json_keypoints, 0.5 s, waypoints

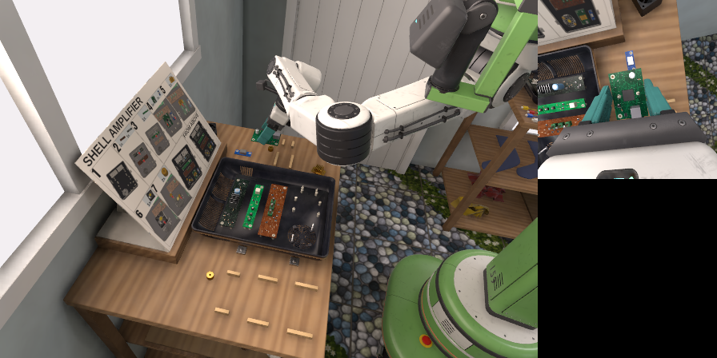R 822 8 114, 42 7 -91, 16 -99 0, 57. Base. Camera 548 789 778, 21 -66 -72, -93 -37 7
{"arm": {"points": [771.6, -0.2, 222.5, 815.5, 45.7, 113.7, 828.1, -30.0, 113.9]}, "base": [0.0, 0.0, 0.000]}

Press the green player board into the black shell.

{"arm": {"points": [615.6, 116.0, 217.1, 660.2, 156.5, 108.2, 670.9, 91.9, 108.3]}, "base": [0.0, -0.1, 0.000]}
